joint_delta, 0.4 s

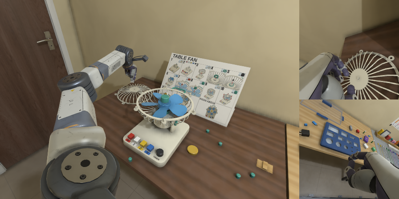R joints 117 110 -64 128 103 -102 19, 279 -451 283, 0 0 -100, 100 0 0, 0, tips 33 78 94, 29 110 121, 5 41 64, -10 38 59, -22 37 54. L joints 73 85 -63 51 70 -62 21, 443 832 114, 0 -1 -100, -60 -80 1, 11, tips 17 -28 107, 18 -65 108, 6 -43 74, -10 -40 66, -21 -39 60. Torso joints 540. Base. Head 59 33. Camera 96 76 512, 44 72 -54, 85 -52 0

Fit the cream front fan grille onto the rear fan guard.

Rm500500500r500500500l500500500 L503398509315457549482499t499500500i500500500m499500500l501500500 B500500500 E499500
